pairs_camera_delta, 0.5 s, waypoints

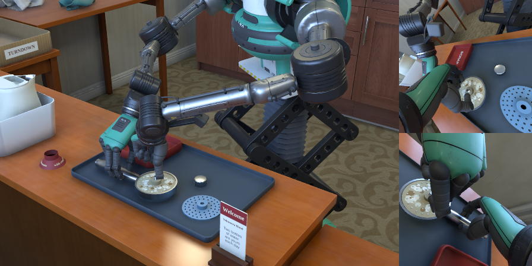R -188 94 1221, -2 89 46, -59 37 -72, 19, tips 16 31 123, 25 65 124, 11 65 124, -10 42 56, -22 42 51. L -96 89 1149, 0 88 47, 17 46 -87, 21, tips 16 -22 106, 17 -71 108, 7 -43 74, -10 -40 66, -22 -39 60. Base. Camera 680, -1 -88 -47

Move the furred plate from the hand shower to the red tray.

R: position x=-2 y=+9 z=+7 rotation rx=+0.3 ry=-0.3 rz=-0.6 grip=-15 thumb thumb_x=+5 thumb_y=+44 thumb_z=-24 index index_x=-4 index_y=-22 index_z=-8 middle middle_x=-6 middle_y=-23 middle_z=-11 ring ring_x=+0 ring_y=+0 ring_z=+0 little little_x=+0 little_y=+0 little_z=+0 | L: position x=-9 y=+5 z=-2 rotation rx=-0.2 ry=+2.1 rz=+0.6 grip=+1 thumb thumb_x=+0 thumb_y=-1 thumb_z=-1 index index_x=-1 index_y=-1 index_z=+0 middle middle_x=-1 middle_y=+0 middle_z=+0 ring ring_x=+0 ring_y=+0 ring_z=+0 little little_x=+0 little_y=-1 little_z=+0 | base forward=+0 left=+0 turn_left=+0.0
